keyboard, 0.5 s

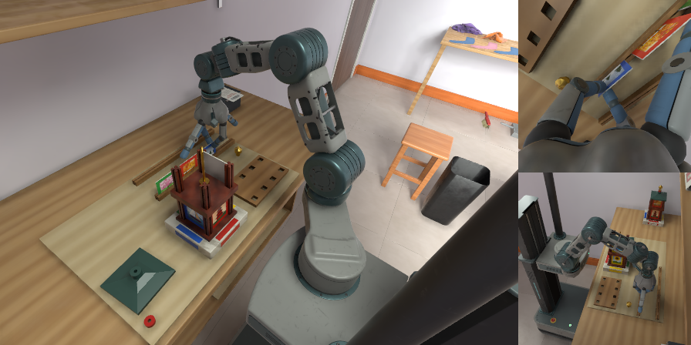R -114 577 749, -2 100 -3, -83 0 55, 0, tips 0 -9 157, 129 0 133, 0 8 157, -126 0 136. Base. Camera 655, 5 68 73, 100 -8 0

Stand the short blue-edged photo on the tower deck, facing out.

> d1 r21 s2 e1
